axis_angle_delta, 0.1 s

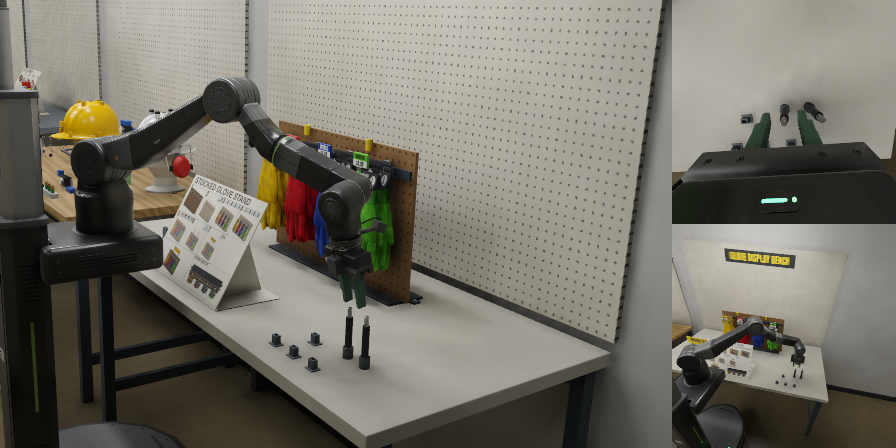R 381 -659 137, 21 0 -98, 0 -100 1, 38. Base. Camera -587 -1922 718, 57 78 -25, 82 -58 4

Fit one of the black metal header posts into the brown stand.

position: -0.7 0.1 -2.1; rotation: 0.87 0.20 -0.44 0.1
base: 0.0 0.0 0.0
